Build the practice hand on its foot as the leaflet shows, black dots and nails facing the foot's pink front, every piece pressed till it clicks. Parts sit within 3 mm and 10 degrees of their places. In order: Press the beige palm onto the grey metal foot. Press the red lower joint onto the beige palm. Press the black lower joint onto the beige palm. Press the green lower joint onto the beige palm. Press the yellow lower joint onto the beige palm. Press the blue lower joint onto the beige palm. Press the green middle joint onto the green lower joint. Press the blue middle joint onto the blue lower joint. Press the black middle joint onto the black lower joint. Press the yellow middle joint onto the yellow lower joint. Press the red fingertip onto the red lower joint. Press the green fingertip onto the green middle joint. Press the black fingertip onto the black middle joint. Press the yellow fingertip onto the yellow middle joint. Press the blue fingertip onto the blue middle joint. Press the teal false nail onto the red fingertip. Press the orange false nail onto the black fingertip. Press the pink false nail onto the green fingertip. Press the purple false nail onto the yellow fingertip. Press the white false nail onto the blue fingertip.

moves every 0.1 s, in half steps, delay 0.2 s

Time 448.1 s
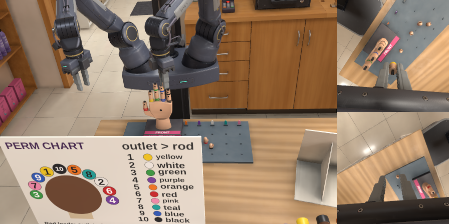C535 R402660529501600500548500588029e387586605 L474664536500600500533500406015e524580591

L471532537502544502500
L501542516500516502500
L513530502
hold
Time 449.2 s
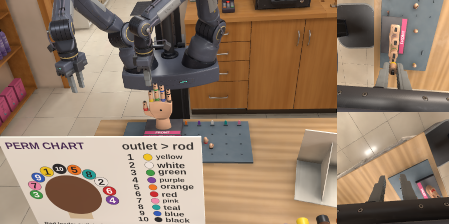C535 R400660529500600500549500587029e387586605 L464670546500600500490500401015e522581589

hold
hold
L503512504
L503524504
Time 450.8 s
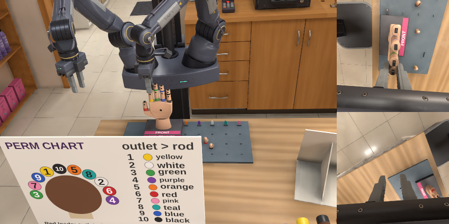C535 R400660529500600500549500587029e387586604 L464678545499600500490499401015e520583587

L503494504
hold
hold
R503498504
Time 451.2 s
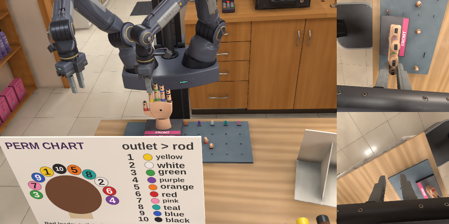C535 R400660528500600500549500587029e387586605 L464678546500600500490500401015e520583587

L502494502500500500514
hold
hold
hold
L502496502
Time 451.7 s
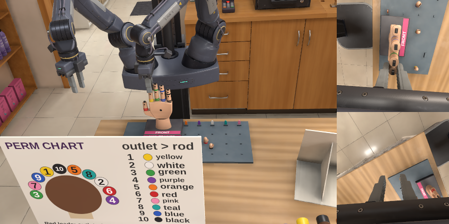C535 R400660528500600500549500587029e387586605 L464677545500600500490500401024e520582587

L502476502
L506452501500502500500
L529428490500516500500
L554422477500532500500
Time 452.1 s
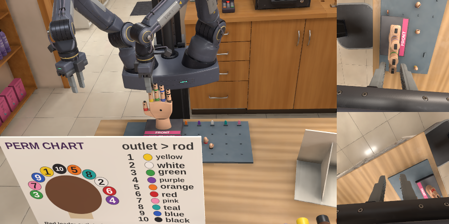C535 R400660528500600500549500587029e387586605 L464673545500600500489500401029e522581589

L584464462500544500500
L605518452500552500500
L608560449502552500500
L601578453500548500500
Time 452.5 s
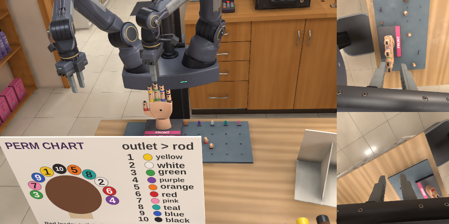C535 R400660529500600500549500587029e387586605 L477663539500600500464500407029e534580589

L596592458500544500500
L588598462500542500500
L580604463498538500500
L573610467498534500500e521546451
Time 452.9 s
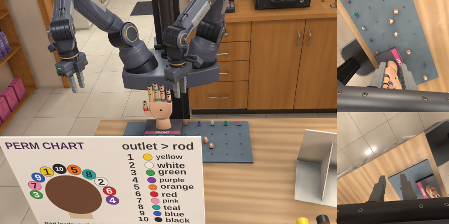C535 R400660528500600500549500587029e387586605 L499681528500600501434500424029e543587581

L564618473500528500500
L549614480500520500500
L530594488498510500500
L511562496
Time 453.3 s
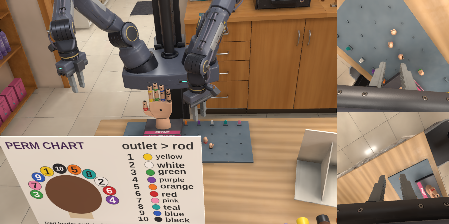C535 R400660528500600500549500587029e387586605 L513706521500600501419500442029e547598570

L504532501
hold
hold
hold
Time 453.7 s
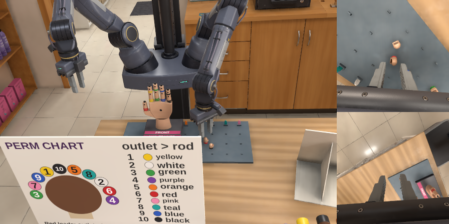C535 R400660528500600500549500587029e387586605 L516717520500600500417500444029e547603566

hold
hold
L498498502
hold
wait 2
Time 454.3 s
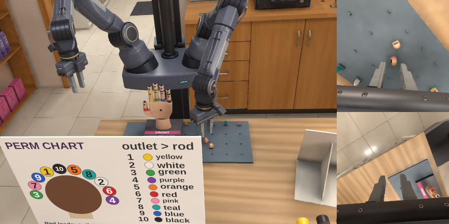C535 R400660528500600500549500587029e387586605 L515717520500600500417500444029e547603566

L500512500
L498526500500498498500
L500532502
L500528502
L502524502
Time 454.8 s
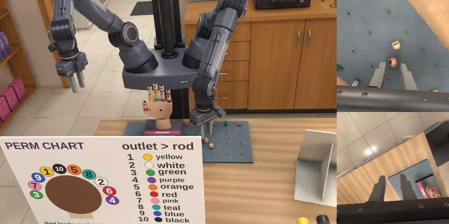C535 R400660528500600500549500587029e387586605 L515721520500600500418500443029e545605564

L500518502
L500510502
hold
hold
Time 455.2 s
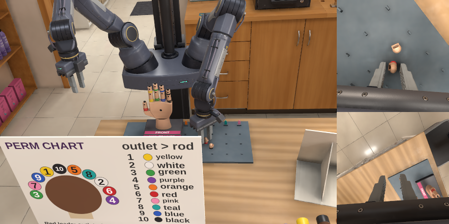C535 R400660528500600500549500587029e387586605 L515726520500600500418500443029e545608562

hold
L500498502500500500471
hold
hold
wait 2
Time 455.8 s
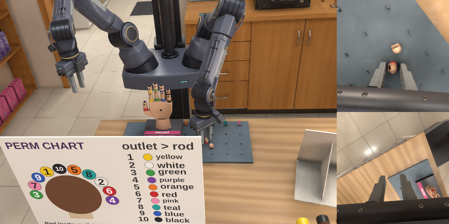C535 R400660528500600500549500587029e387586605 L515726520501600500418501443020e544608562

hold
L502488502
L502470502
L488456492500486502500
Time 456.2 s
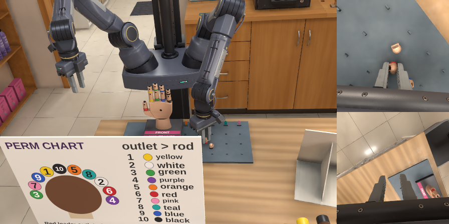C535 R400660528500600500549500587029e387586605 L515725520501600500418501443016e545607562

L466452472498462502500
L447456468500436500500
L434458479500412498500
L431460492500400498500
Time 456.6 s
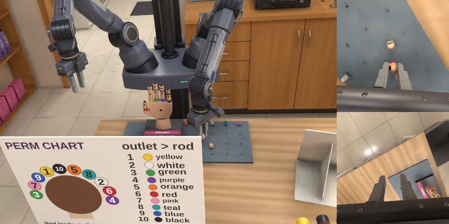C535 R400660528500600500549500587029e387586605 L509716515500600500436500424016e540604564

L433462499500398500500
L432462506500398500500
L433462512500396500500
L434462516498396500500
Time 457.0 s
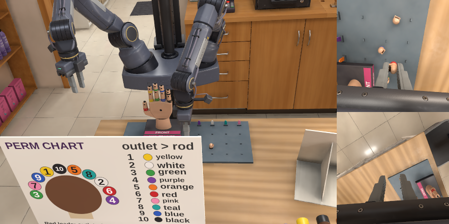C535 R400660528500600500549500587029e387586605 L493708515500600500506500400016e525600567

L437462519500398500500
L437462521500396500500
L439462523500396500500e432488538
L440462525500396500500e433488540
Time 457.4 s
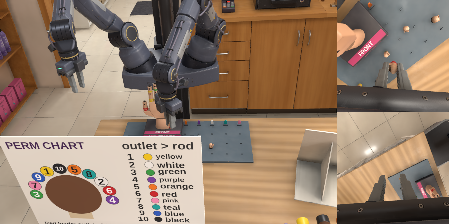C535 R400660528500600500549500587029e387586605 L479700518500600500575500433016e511596574

L438462527500394500500e437490541
L441462530500394500500e443492542
L446464534500394500500e448496545
L450464535500396500500
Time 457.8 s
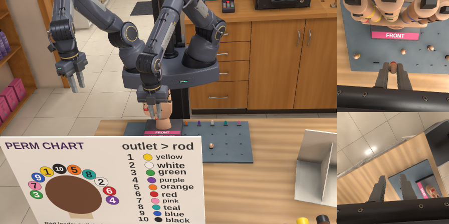C535 R400660528500600500549500587029e387586605 L465692524500600500600500506016e498593583

L453464538500396500500
L458464543498394500500
L465466548500394500500
L483472555500404500500
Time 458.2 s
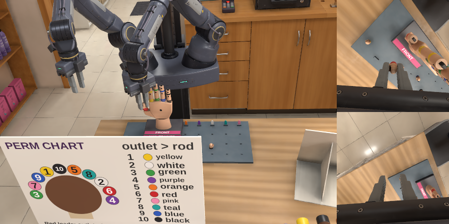C535 R400660528500600500549500587029e387586605 L455684532500600500567500575016e488592595

L505476566500418500500
L523488561500444500500
L526508540
L518516519
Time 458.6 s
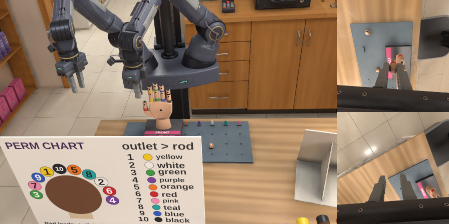C535 R400660529500600500549500587029e387586605 L454680544500600500513500599016e486587608

hold
L502500502500500500500
hold
hold
hold
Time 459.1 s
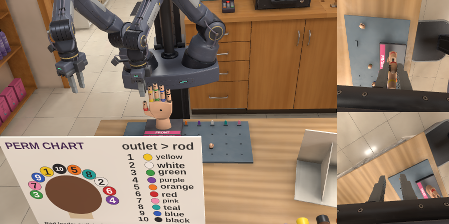C535 R400660528500600500549500587029e387586605 L456682546500600500511500599016e486586609

hold
L504500501
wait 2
L503498504
hold
L502500502500498500500
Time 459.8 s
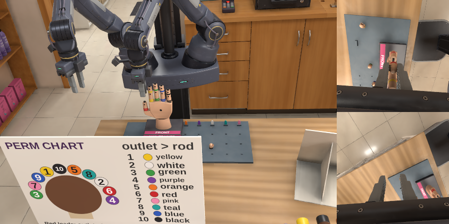C535 R400660528500600500549500587029e387586605 L457682546500600500511500599016e486586609

L500512502
L500524502
L503524504
L503516504498500500500
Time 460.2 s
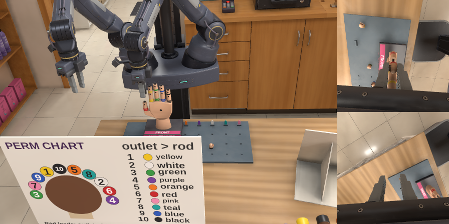C535 R400660528500600500549500587029e387586605 L457685546500600500510500599016e485587608

L500512502
L500512502
L502516502
L503518504
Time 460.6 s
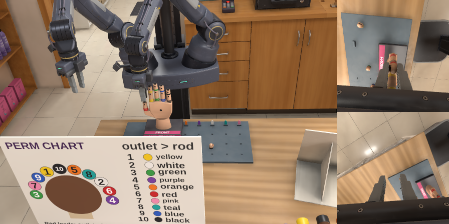C535 R400660528500600500549500587029e387586605 L457688546500600500510500599016e484588607

L503520504
L503522504
hold
L503514504
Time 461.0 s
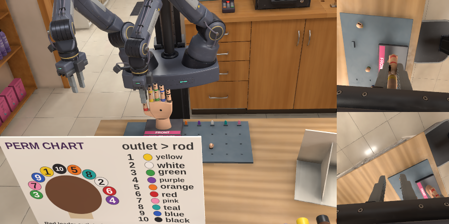C535 R400660529500600500549500587029e387586604 L457690546500600499510501599016e484589606

L503506504
L503496504
L503494504
hold
hold
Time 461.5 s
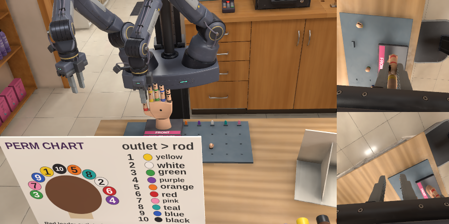C535 R400661528500600500549500587029e387586604 L457690546500600500510500599016e484589607

L502494502
L502494502500500500513
hold
hold
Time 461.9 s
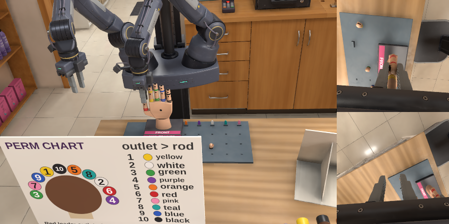C535 R400660528500600500549500587029e387586605 L457690546500600500510500599016e484589607

hold
hold
hold
L502496502
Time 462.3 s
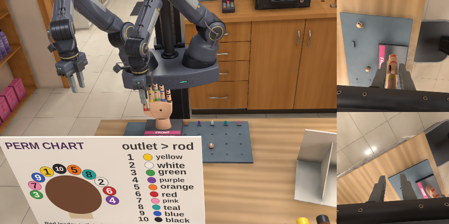C535 R400660529500600500549500587029e387586605 L457689546500600500510500599029e484588607

L503476504
R504498501 L503450504
R513500502500492500500 L504412501500502500500
R527506501500480500500 L511382496500506500500e533470524
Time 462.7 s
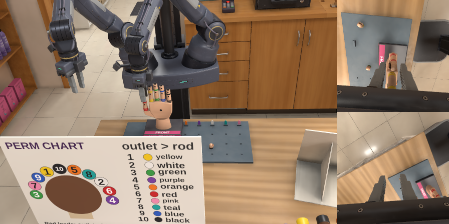C535 R400660528500600500549500587029e387586604 L457684546500600500510500599029e486586608

R551522498500458500500 L540382486500526500500
R575540495500440500500 L570404474500550500500
R596556491500428500500 L600452459502566500500
R604566489500426500500 L611498453502570500500
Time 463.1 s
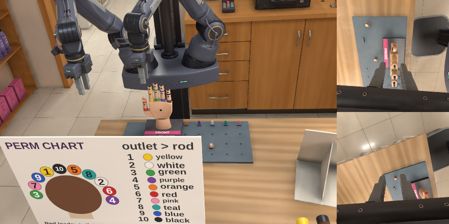C535 R410666528500600500522500598029e387588600 L465661543500600499530501596029e497579611

R606570491500424500500 L615532452500570500500
R609572492498424500500e512550420 L615550454500570500500
R608570490498428500500e520556418 L607562456500564500500
R610574490500428500500 L607570456500562500500
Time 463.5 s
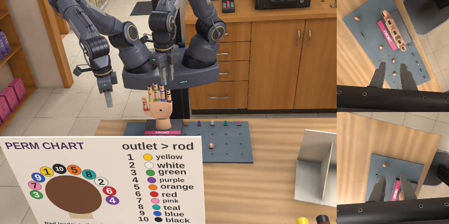C535 R432681525500600500466500594029e389597585 L488666532500600500573500568029e511577601

R608576490500428500500 L606578458500562498500
R606576491500428498500 L602580459498560498500
R604574491498430498500 L594582462498556500500
R604576491498432498500 L590582463500552500500
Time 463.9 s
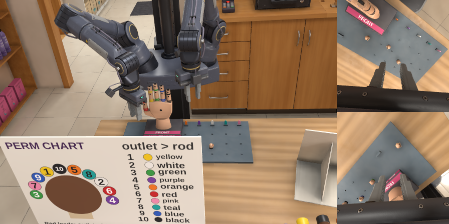C535 R455697522500600501423499563029e398610567 L510682522500600500596500529029e521582588

R596572493500438500500e566570442 L570568472500536500500
R578566494500450500500e558568454 L542546483498518500500
R551552498498470498500 L517524494498508500500
R522534498
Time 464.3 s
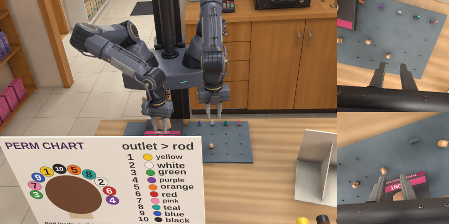C535 R476713520500600501402499522029e412624554 L526697516500600500600500502029e529589577

R504516499 L498498502
R500504502500502500500
hold
L500498502
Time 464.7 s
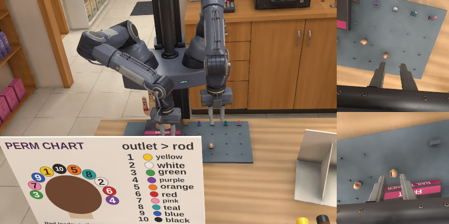C535 R479718520500600500402500518029e415628553 L526698516500600500600500501029e530589577

hold
hold
R496498503 L498498502
R496498501 L496498503
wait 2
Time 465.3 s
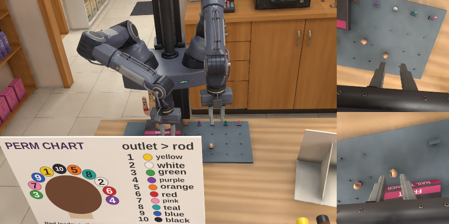C535 R478718520500600500402500518029e415628553 L526698516500600500600500501029e529589577

L500498502
hold
R498506502500498500500
R499518504500496500500
R501526504500496500500
R500530502
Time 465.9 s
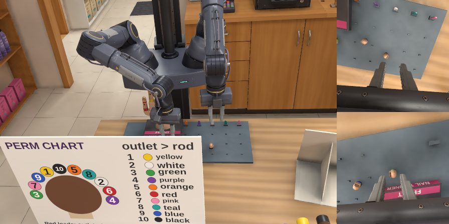C535 R478719520500600500401500517029e415629552 L526698516500600500600500501029e529589577

R500528500
R498520502
R500512502
hold
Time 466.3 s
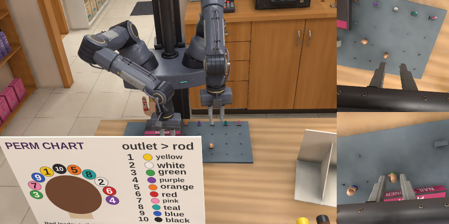C535 R478725520500600500401500516029e416632551 L526698516500600500600500501029e529589577

hold
hold
R498498502500498500471
hold
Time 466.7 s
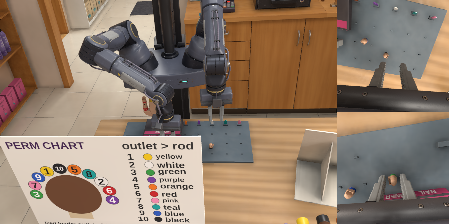C535 R478727520500600500401500516029e416632551 L526698516500600500600500501029e529589577

hold
hold
hold
hold
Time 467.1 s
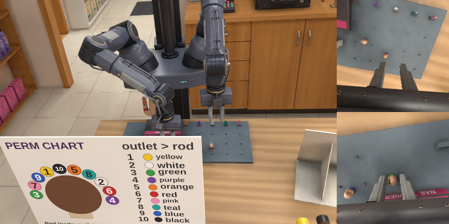C535 R478726520500600500401500515016e416632551 L526698516500600500600500501029e529589577

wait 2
R500490502
R500474502
R500444502 L498504498500508500500
R500410502e487456517 L493512495500524500500
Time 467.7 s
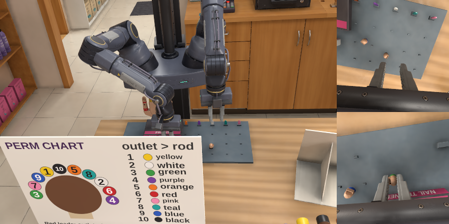C535 R478725520500600500401500515016e415631552 L526698516500600500600500501029e529589577

R499382506500510500500e484442524 L483540489500544500500
R495372515500526500500e486432531 L476580482500564500500
R493370524500544500500e488424539 L476594484500562500500
R490372533500564500500e487420548 L486580491498538500500
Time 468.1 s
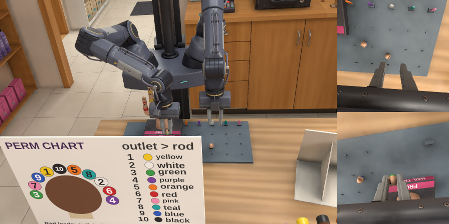C535 R478705521500600500402500520016e412618557 L523704514500600500598500478029e530595571

R486380544502580500500 L493546497498516500500
R482392553502588500500 L498518500
R481404557502594500500
R481418557502596502500
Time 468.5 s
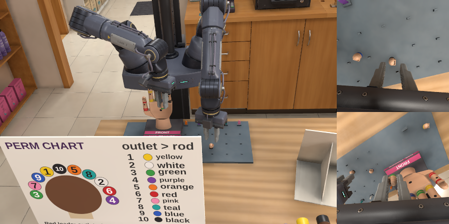C535 R475678528501600499424501565016e409600570 L520719511500600500589500454029e529603565

R481432557502598502500
R483446555500594500500e492454563
R486470542500570500500
R491500526502538500500
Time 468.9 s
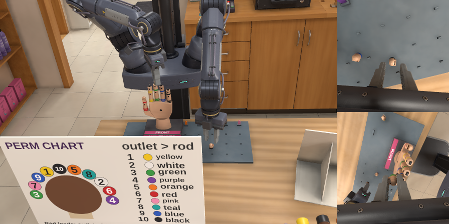C535 R471662540500600499485501599016e407587585 L520719511500600500589500454029e529603565

R497514513
R499510504 L500500502
R498502502500500500500
hold
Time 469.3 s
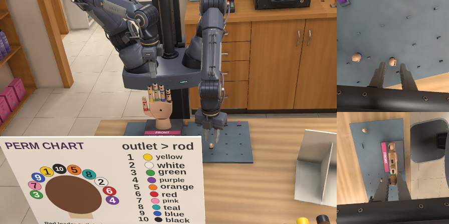C535 R470661545500600500510500600016e406585588 L520719511500600500589500454029e529603565

hold
R498512502 L498516502
R498524502 L498534502
R500526500 L498538500
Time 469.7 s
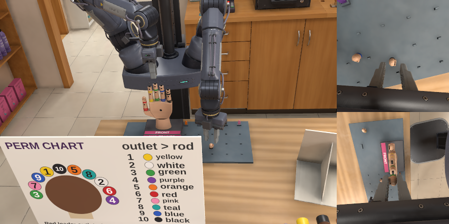C535 R470663545500600500510500600016e406585587 L520720512500600500589500454029e529603564

R500518502 L498528500
R501514504 L500514502
R500512502
R500514502
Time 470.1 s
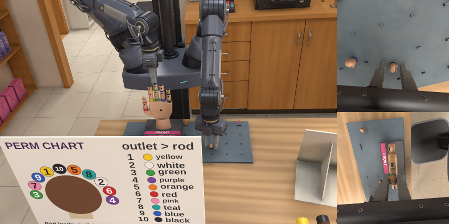C535 R470667545500600500510500600016e406586586 L520726511500600500589500454029e529608561

R498518502
R498522502
R498524502
R498520502
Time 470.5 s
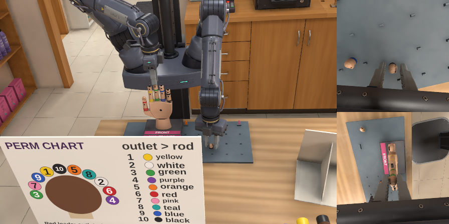C535 R470669545500600500510500600016e407587585 L520726512500600500589500454029e529608561

R497518505
R497508505
R496496503
R498494502
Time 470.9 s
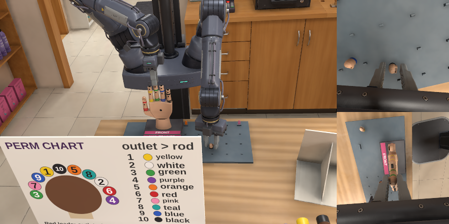C535 R470669545500600500510500600016e407587585 L520727512500600500589500454029e529608561

hold
hold
hold
R500496502498500500513 L498500502500500500471
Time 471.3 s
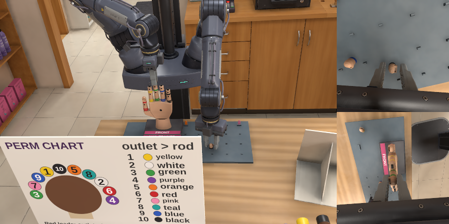C535 R470669545500600500510500600016e407587585 L520726511500600500589500454029e529608561

hold
hold
L500498502
hold
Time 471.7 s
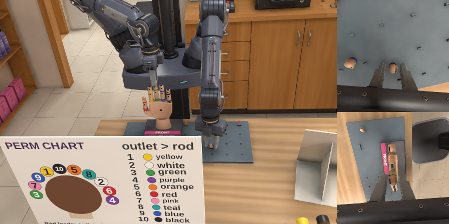C535 R470669545500600499510501600029e407586586 L520726512500600500589500454028e528608561

hold
R500496502 L500494502
R501478504 L500476502
R498460500500506500500 L497452505500504500500
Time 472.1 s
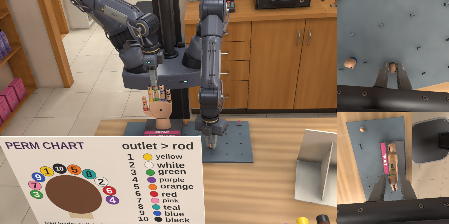C535 R470669545500600499510501600029e407586586 L520726512500600500589500454016e529607561

R484450491500532500500 L478424521500524500500
R469454478500562500500 L455404538500548500500e492434553
R454484466500586500500 L441396551500560498500e492430563
R447520460500598500500 L434398556500562498500e501436563
